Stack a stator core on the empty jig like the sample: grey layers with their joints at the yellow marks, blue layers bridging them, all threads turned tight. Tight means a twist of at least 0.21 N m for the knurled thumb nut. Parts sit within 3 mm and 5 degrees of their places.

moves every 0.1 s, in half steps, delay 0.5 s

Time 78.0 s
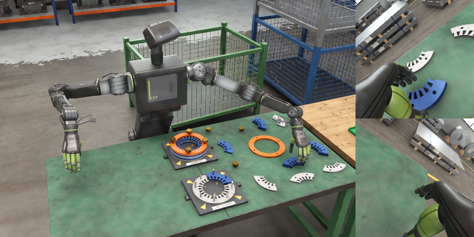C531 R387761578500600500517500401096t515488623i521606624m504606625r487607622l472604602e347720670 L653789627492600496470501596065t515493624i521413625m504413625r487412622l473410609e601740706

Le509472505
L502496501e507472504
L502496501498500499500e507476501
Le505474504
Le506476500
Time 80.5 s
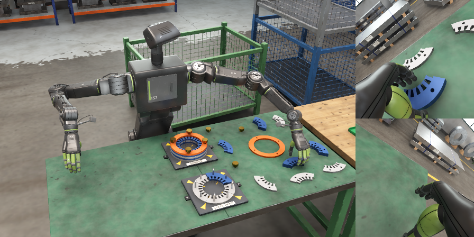C531 R387761578500600500517500401096t515488623i521606624m504606625r487607622l472604602e347720670 L653796627491599495468502595065t515493624i521413625m504413625r487412622l473410609e607722705

Lt500488500i500512500m500512500r500512500l500514501
Lt500488500i500512500m500512500r500512500
Lt500494500i500512500m500512500r500498500l500510499
Lt500503500i500512500m500512500r500496500l500509499
Lt500493499i500503499m500500499r500502500l500502500
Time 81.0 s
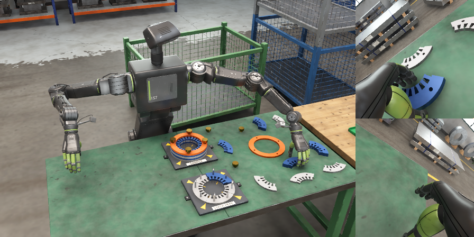C531 R387761578500600500517500401096t515488623i521606624m504606625r487607622l472604602e347720670 L653797627491599495468502595063t515492624i521415625m504414625r487414622l473413609e606722705

Lt501480497i500504498m500499498r500502500
Lt502471495i500506498m500499499r500503499l500498500
L499494502t501476496i499510498m500504499r500503499
L496480499t501477495i499515497m500509498l500503500
L488464495500498500500i500516497
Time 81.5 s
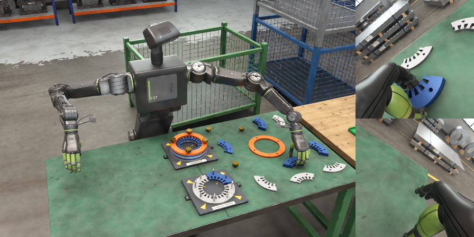C531 R387761578500600500517500401096t515488623i521606624m504606625r487607622l472604602e347720670 L653797627491599495468502595045t515490625i521429626m504429626r487418622l473430609e606722704

L458462485500492500500i500516497
L424466474500488500500r500503500
L404472467500486500500
L400478466500484500500t501478495i500512497m500509498l500502500e502474513
L397488466500482500500t501491498i500507499m500507499r500502500
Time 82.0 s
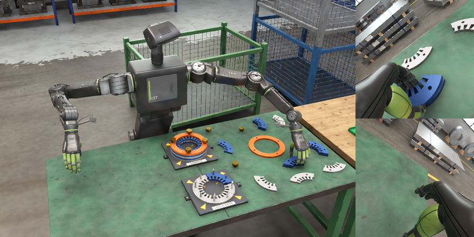C531 R388761578500600500517500401096t515488623i521606624m504606625r487607622l472604602e347720670 L652794627491599496468501595043t516483624i521425626m504425626r487421621l473430609e607720706

L400488463499482502500t498511505i500495503m500500502r500503500l500502500
L433492476499488502500t499509504i500494503m500497502r500511500
Lt500497500i500501500m500501500
Lt500503501i500498500m500501500
hold
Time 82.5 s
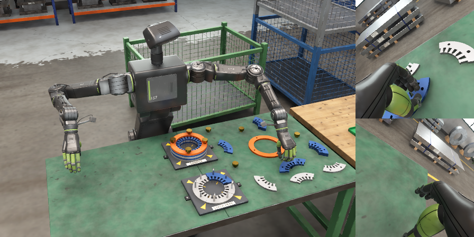C531 R387761579500600500517500401096t515488623i521606624m504606625r487607622l472604602e347720670 L628788618492600495455501589005t517459619i521442622m504436623r487424621l473432609e607713712

Lt499508502i500495501m500498501r500499500l500499500
L506498502500498500500t499506501i500496501m500497501r500497500l500497500
L517498504500494500500t500503500i500498500m500498500r500498500l500498500
L526498507500492500500t500505500i500495500m500495500r500495500l500495500
L526498507500490500500t500501500i500499500m500499500r500499500l500499500
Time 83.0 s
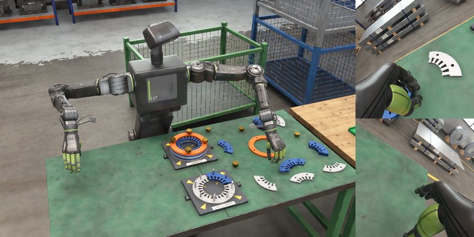C531 R387761578500600500517500401096t515488623i521606624m504606625r487607622l472604602e347720670 L619787615492600494450501587016t516468624i521437625m504436625r487435621l473433609e607714711

L526498507500490500500t500506500i500494500m500494500r500494500l500494500
L527500505500492500500t500501500i500499500m500499500r500499500l500499500
L527500505498492499500t500507500i500493500m500493500r500493500l500494500
L526498507498490499500t500502500i500498500m500498500r500499500l500499500
L526498507501490498500t500508500i500493500m500493500r500493500l500493500
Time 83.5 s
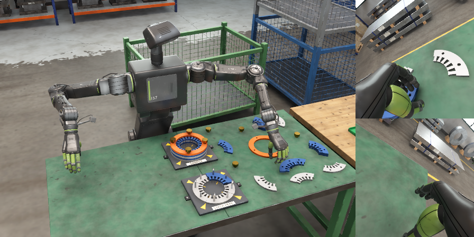C531 R387761578500600500517500401096t515488623i521606624m504606625r487607622l472604602e347720670 L624787616492600494445501584028t515475624i521431625m504431625r487431621l473429609e607714711

L527498505501492498500t500501500i500499500m500498500r500499500l500498500
L526498504500492500500t500508500i500493500m500493500r500493500l500493500
L524498505500490500500t500501500i500499500m500498500r500498500l500497500
L524498505500490500500t500508500i500493500m500493500r500492500l501495500
L526500507500492500500t500501500i500499500m500499500r500499500l500497500
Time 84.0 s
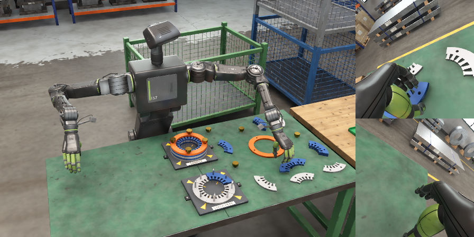C531 R387761578500600500517500401096t515488623i521606624m504606625r487607622l472604602e347720670 L631787617493600493439501579039t515480624i521426625m504426625r487426621l472424609e607714711

L523504507498492499500t500507500i500493500m500494500r500494500l500496500
L520510504498494499500i500495500l500498500
L513510503500496500500l500497500
hold
hold
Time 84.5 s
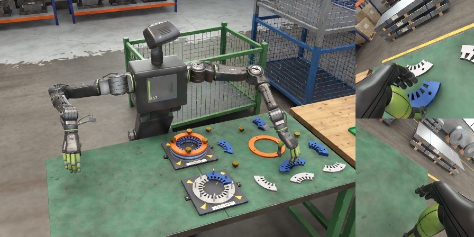C531 R387761578500600500517500401096t515488623i521606624m504606625r487607622l472604602e347720670 L638787619494600493432501574055t515488625i521418625m504418626r487417621l473416610e607714710

L499500502
L497514500499498502500
L497530500500496503500
L497532500500498503500
L496528499
L497518500
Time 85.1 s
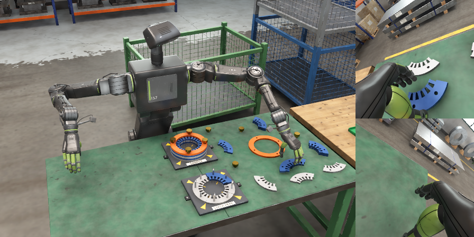C531 R387761578500600500517500401096t515488623i521606624m504606625r487607622l472604602e347720670 L642789619494600493429501571065t514493625i521413625m504413625r487413621l472411609e607715709

L499510502
hold
hold
Lt501494500i500506500m500506500r500506500l500505500
L500498500t501488500i500512500m500512500r500512500l500511500
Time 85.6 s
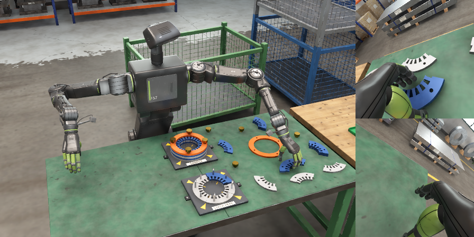C531 R387761578500600500517500401096t515488623i521606624m504606625r487607622l472604602e347720670 L641797619492599492428500570065t514493625i521413625m504413625r487413621l472411609e607718706

Lt500488500i500512500m500512500r500512500l500511500
Lt500490500i500512500m500513500r500498500l500510500
Lt500502500i500501500r500499500l500507500
Lt500493499i500503499m500500499r500502500l500503500
Lt501481496i500507498m500500498r500502500
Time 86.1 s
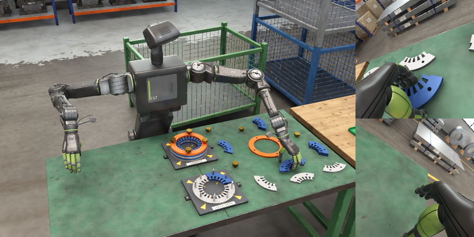C531 R387761578500600500517500401096t515488623i521606624m504606625r487607622l472604602e347720670 L641798619492599492428500570053t515487625i521419626m504419626r487419621l473418610e607718706

Lt502474495i500511498m500502498r500503500
L499496502t502477495m500505499r500503499
L497482500t501477495i500515497m500508498l500502500
L490466496500498500500
L459460486498496499500e502484507
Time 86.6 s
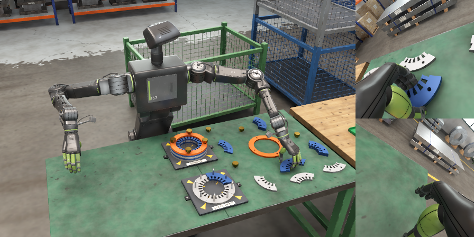C531 R387761578500600500517500401096t515488623i521606624m504606625r487607622l472604602e347720670 L641798619493599492428500570045t515485625i521425625m504425625r487422622l472427610e607718706

L423464476498494499500e501488498
L404470470500494500500e501494490
L398476468500494500500
L396480468500494500500
L397478466500494500500
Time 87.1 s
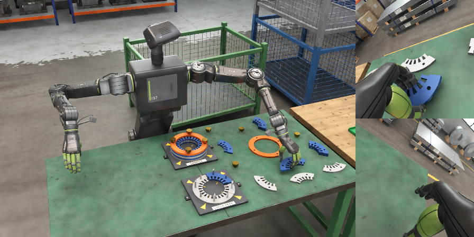C531 R388761578500600500517500401096t515488623i521606624m504606625r487607622l472604602e347720670 L638793618493599492427500569043t516483624i521424625m504426625r487422621l472429610e607716707

L398480468500492500500
L397480469500492500500e492506442
L397480469500494500500e488502434
L398478468500494500500e483502427
L397480469500494500500
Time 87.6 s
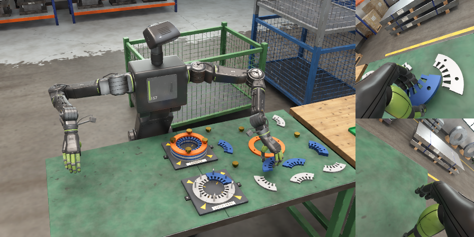C531 R387761578500600500517500401096t515488623i521606624m504606625r487607622l472604602e347720670 L610787609494600492423501564043t516483624i521424625m504426625r487422621l472429610e607716701

L397480469500494500500
L397480469500492500500
L399480470500492500500e457508415
L399480470500494500500e450502414
L399478470500494500500e441502415
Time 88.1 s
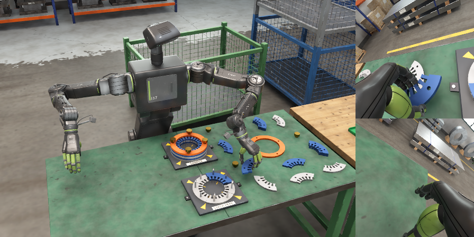C531 R387761578500600500517500401096t515488623i521606624m504606625r487607622l472604602e347720670 L582783600495600492419501558043t516483624i521424625m504426625r487422621l472429610e603718683

L399478470500494500500e433506418
L400478469498494499500e429500423
L403482471500494500500e423502428
L410488475500494500500e423504439
L438506483499496502500
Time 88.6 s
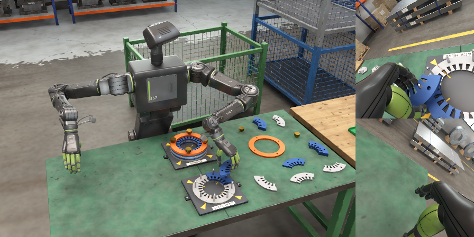C531 R387761578500600500517500401096t515488623i521606624m504606625r487607622l472604602e347720670 L554778591496600492415501553043t516483624i521424625m504426625r487422621l472429610e590721659

L471522494
L494520500
Lt499477495m501507499r501503500
hold
hold
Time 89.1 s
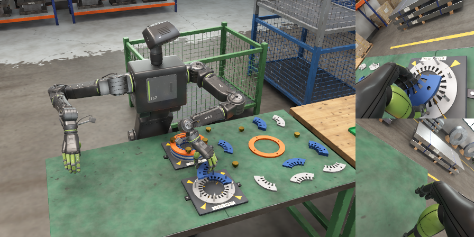C531 R387761578500600500517500401096t515488623i521606624m504606625r487607622l472604602e347720670 L529776583497600492412501548043t516483624i521424625m504426625r487422621l472429610e571722642

L494504500499498502500
L493512499
L496508502499498502500
hold
Lt502477495
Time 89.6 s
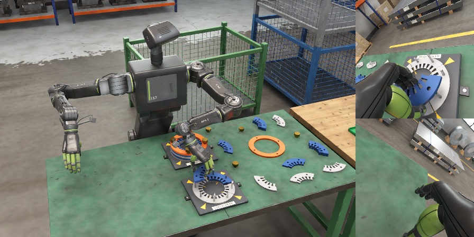C531 R387761578500600500517500401096t515488623i521606624m504606625r487607622l472604602e347720670 L528779583496600492412501548043t515483624i521425625m504426626r488421622l472429610e570724642

hold
hold
hold
hold
hold
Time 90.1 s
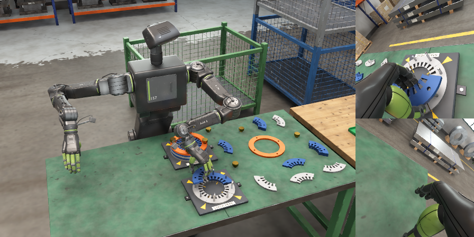C531 R387761578500600500517500401096t515488623i521606624m504606625r487607622l472604602e347720670 L527782582496599491412500547043t515483624i521425625m505426626r488421622l472429610e569726641

L503496503
hold
hold
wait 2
L500498503501500498500
L500502503
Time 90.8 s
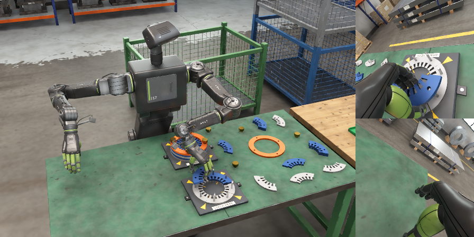C531 R387761578500600500517500401096t515488623i521606624m504606625r487607622l472604602e347720670 L527782582496599491412500547043t516483624i521425625m505426626r488421622l472429610e569726641

L500506503
L502508501
L502506501
L500506503
L500506503
L502508504
L502506504
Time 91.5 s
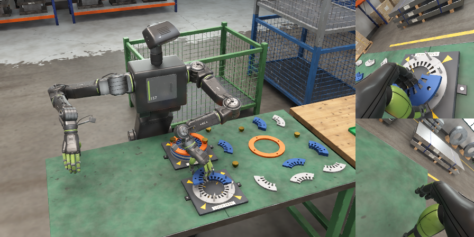C531 R387761578500600500517500401096t515488623i521606624m504606625r487607622l472604602e347720670 L527784582496600492412501547043t516483624i521425625m505426626r488421622l472429610e569727641

L502506501
L502506501
L500506503
L500506503
L500506503
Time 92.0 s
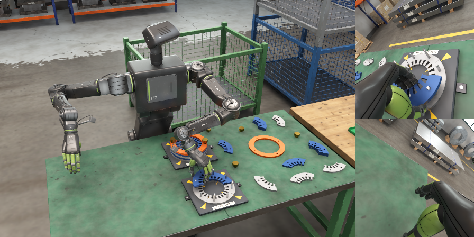C531 R387761578500600500517500401096t515488623i521606624m504606625r487607622l472604602e347720670 L527787582496600491412501547043t516483624i521425625m505426626r488421622l472429610e568728642

L502506501t502477495m500507498r499504499
L502506501e497498497
L500506503e497498497
L500506503e498500499
L500506503
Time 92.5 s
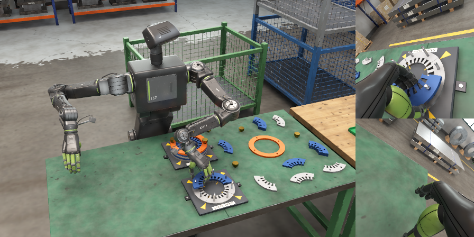C531 R387761578500600500517500401096t515488623i521606624m504606625r487607622l472604602e347720670 L527789582496600492411501547043t516483624i521425625m505426626r488421622l472429610e568730642

L502506501
L502506501
L500504503
hold
hold
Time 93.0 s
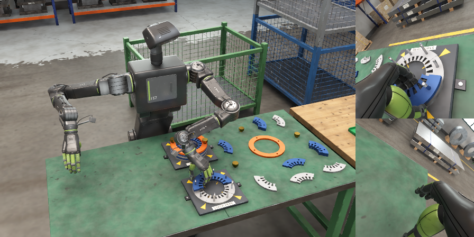C531 R387761578500600500517500401096t515488623i521606624m504606625r487607622l472604602e347720670 L527792582496600492411501547043t516483624i521424625m504426626r487422621l472429610e568730642

hold
L502498501t500488498i500507499m500504499r500501500
Lt500501500i500501500m500501500r500501500
L500496503t500502500i500498500m500498500r500498500l500498500
Lt500503500i500496500m500495500r500496500l500495500
Lt500508500i500489500m500488500r500490500l500485500
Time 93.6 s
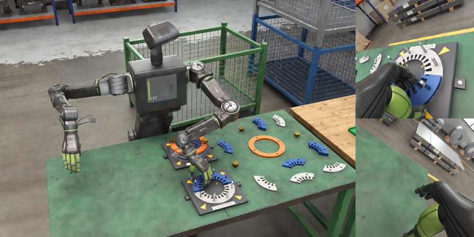C531 R387761578500600500517500401096t515488623i521606624m504606625r487607622l472604602e347720670 L527794582496600492411501547043t516483624i521425625m504426625r487422621l472429610e567731642

Lt500509500m500489500l501486500
Lt499505500i500494500r500496500
Li500499500l500497500
L503498503l500497499
L503496503
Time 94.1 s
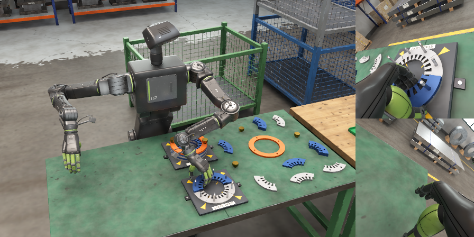C531 R387761578500600500517500401096t515488623i521606624m504606625r487607622l472604602e347720670 L527794582496600491411501547055t516489624i521419625m504420626r487417621l472422610e567731642

L503480503l500499500
L505454504l499497499
L519440514500498500500l499498499
L546438529500492500500
L572452542500488500500t500499500m500501500e559472535
L589478550502488501500e564482548
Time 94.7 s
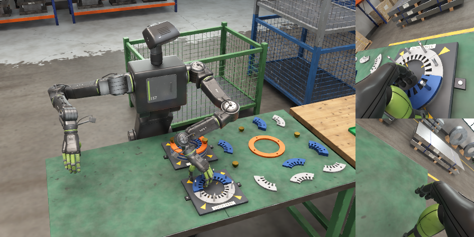C531 R387761578500600500517500401096t515488623i521606624m504606625r487607622l472604602e347720670 L527793582496600492411501546066t515494624i521413625m504413626r487413621l474413610e568731642

L596496554502488501500t500497500i500501500r500501500e570488560
L596504554500486500500t500499500
L596502554501486498500l500501500
L596502554503486500500
L595504556500486500500m500501500e549488577
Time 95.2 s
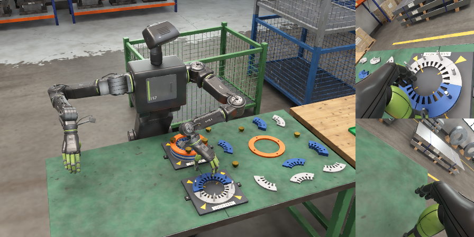C531 R387761578500600500517500401096t515488623i521606624m504606625r487607622l472604602e347720670 L539780589497600491409501541065t515494624i521413625m504413626r487413621l472411609e581724650

L594504560500486500500e546486582
L592502564500486500500i500501500e540486585
L587504570500486500500e535486588
L583502575500484500500t500499500r500501500
L577504580500484500500
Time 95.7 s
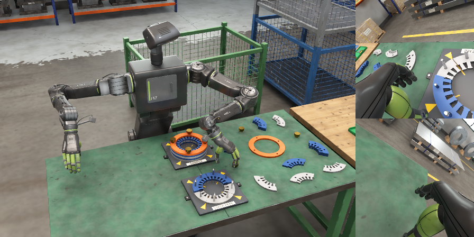C531 R387761578500600500517500401096t515488623i521606624m504606625r487607622l472604602e347720670 L565781603498600492404501529063t515492624i521414625m504414626r487413621l473412609e597722670

L573504584501486498500
L567502587501486498500
L560502592502486501500i500501500m500501500l500501500
L555504595500486500500
L548504600500486500500
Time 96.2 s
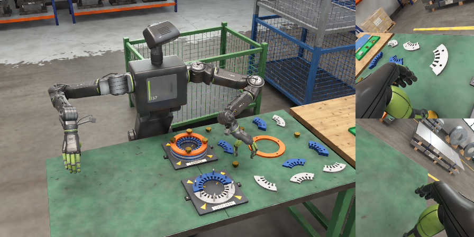C531 R387761578500600500517500401096t515488623i521606624m504606625r487607622l472604602e347720670 L590782622499600491401501515062t515492624i521415625m504414626r487414621l472412609e606718695

L541502602500488500500
L536504605500488500500r500501500
L532504604500488500500
L529504604500488500500t500497500i500502500m500501500e460470589
L527502606500488500500t500492500i500504500m500502500
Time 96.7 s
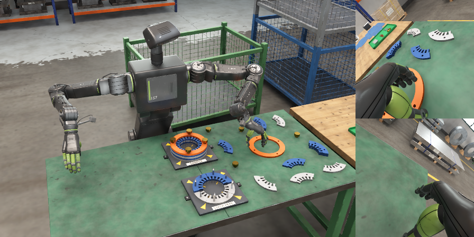C531 R387761578500600500517500401096t515488623i521606624m504606625r487607622l472604602e347720670 L607783647501600491400501502061t515491624i521415625m504415626r487414621l473413609e606712723

L526502607500488500500t499500500i500501500m500501500
L526504607502488501500t500502500i500499500
L527504606502488501500t500503500r500501500l500501500
L527504606500488500500
L527504603500488500500
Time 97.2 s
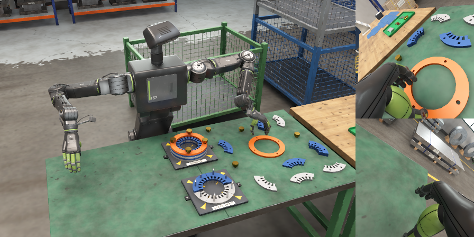C531 R387761579500600500517499401096t515488623i521606624m504606625r487607622l472604602e347720670 L616784676502600491401501490059t515490625i521417625m504416626r487415621l473413609e596703749

L527506600500488500500e446476541
L521514579500490500500e464492527
L512528545
L504528517503498500500
L503516503
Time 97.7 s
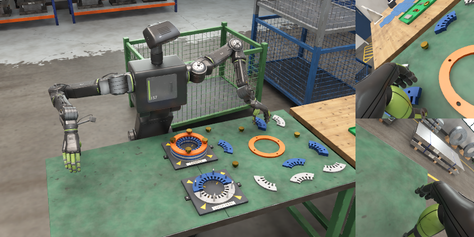C531 R387761579500600499517499401096t515488623i521606624m504606625r487607622l472604602e347720670 L622784703503600491402501480058t515490625i521417625m504416626r487416621l473414609e583694763

hold
hold
hold
hold
L500498497
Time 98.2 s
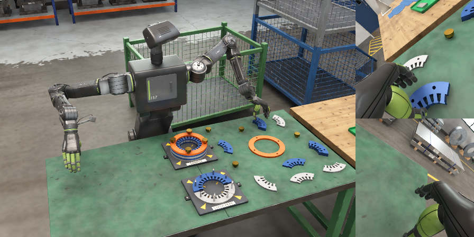C531 R387761579500600499517499401096t515488623i521606624m504606625r487607622l472604602e347720669 L627789721504600491404501473058t515490625i521417625m504416626r487416621l473414609e576692769

L500500494
hold
hold
hold
L501498498
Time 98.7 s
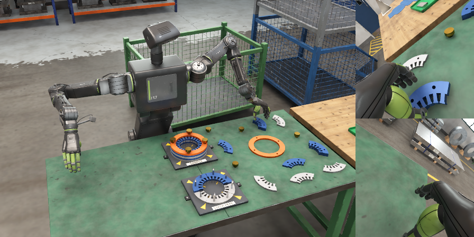C531 R387761579500600499517499401096t515488623i521606624m504606625r487607622l472604602e347720670 L627790721504600492404501473058t515490625i521417625m504416626r487416621l473414609e576692769

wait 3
L501512496497496500500
L502524494
L504526493
L502522494500498500500
L501516498
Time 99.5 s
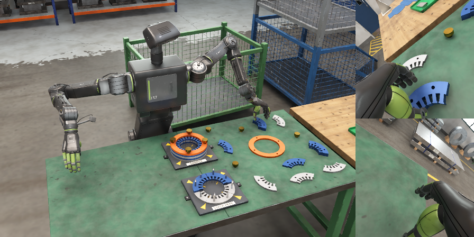C531 R387761579500600499517499401096t515488623i521606624m504606625r487607622l472604602e347720670 L627790720504600492404501473058t515490625i521417625m504416626r487416621l473414609e576692768

L500508497
L500504497
hold
hold
Lt500494500i500506500m500506500r500506500l500507500
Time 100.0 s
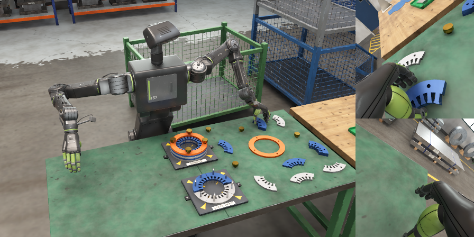C531 R387761579500600499517499401096t515488623i521606624m504606625r487607622l472604602e347720670 L627796720504599491405501470058t515490625i521417625m504416626r487416621l473414609e580696767

Lt500488500i500512500m500512500r500512500l500513500
Lt500489500i500512500m500513500r500512500l500513500
Lt500489500i500505500m500509500r500512500l500511500
Lt500492498i500503499m500501498r500503500l500501500
Lt501482496i500506498m500502498r500502500
L500496497t501475494i500511498m500505498
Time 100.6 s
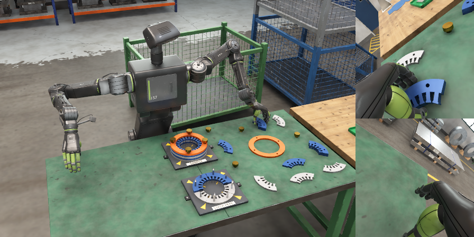C531 R387761579500600499517499401096t515488623i521606624m504606625r487607622l472604602e347720670 L627797720504599491405501470051t515486625i521420626m504420626r487419622l473419609e580697766

L501480498t501477495m500506498r501504499
L501460498t501476495i499514498m500509498l500502500
L501436498i499514497
L498418499t500476494m500508498
L498422499
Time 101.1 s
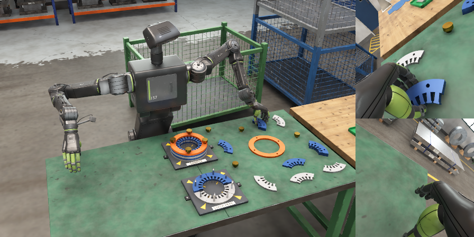C531 R387761579500600499517499401096t515488623i521606624m504606625r487607622l472604602e347720670 L627797720504599491405501470042t516482624i521425625m504425625r487428622l472428609e580697766

L500440497
L501468498
hold
hold
hold
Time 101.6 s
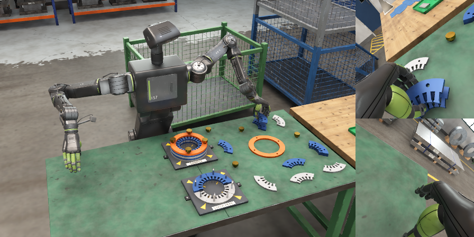C531 R387761579500600499517499401096t515488623i521606624m504606625r487607622l472604602e347720670 L627782720504600491405501470042t516482625i521425625m504425626r487429622l472429609e573687770

L500496497
B500499496
B501497484
Lt499476494m501507498 B503494468
L498496496500500500500 B505490453
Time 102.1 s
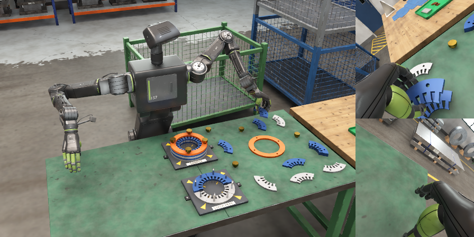C531 R387761579500600499517499401096t515488623i521606624m504606625r487607622l472604602e347720670 L627777720504600491405501470042t516482625i521425625m504425626r487429622l472429609e571685770

B505488442
B505487435
B505487434
B505488439
B505489448
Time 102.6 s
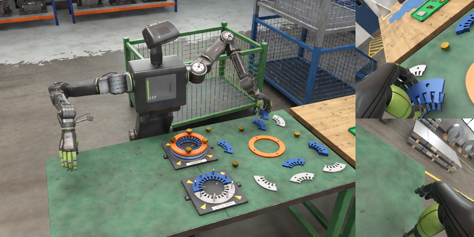C531 R378760584500600499510499400096t515488623i521606624m504606625r487607622l472604602e342720679 L627777708503599490403501477042t516482625i521425625m504425626r487429622l472429609e575685759

B504492460
B502495476
L501498498 B500498491
hold
B500500499
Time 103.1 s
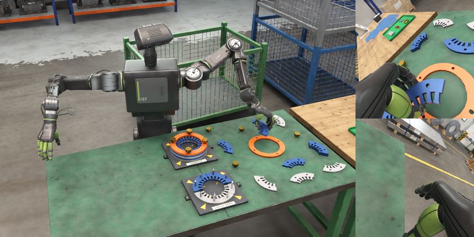C531 R350761603500600499488499401096t515488623i521606624m504606625r487607622l472604602e337720701 L620777670501599490400501499042t515482624i521425625m504425626r487429622l472429609e580685734

B501500496
B501499494
B501498493
B501498492
B501498490
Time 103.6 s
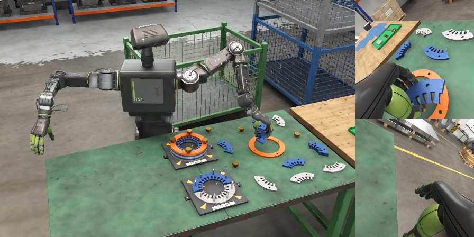C531 R340761612500600499480499402096t515488623i521606624m504606625r487607622l472604602e335720711 L615777656500599490400501507042t515482624i521425625m504425626r487429622l472429609e581685723

B501498489
B501498488
B501498487
B501497486
B501497485
